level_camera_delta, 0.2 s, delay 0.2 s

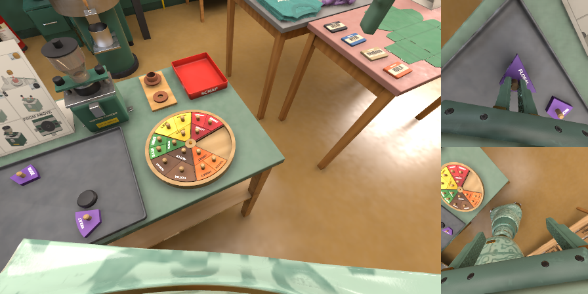R 220 112 224, 0 100 0, 100 0 -7, 110. L -724 537 169, 1 100 1, 45 -2 90, 13. Base. Camera 1397, 0 85 53, 100 0 0

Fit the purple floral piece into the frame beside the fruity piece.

R500500500 L548470498500512500487 B500500500
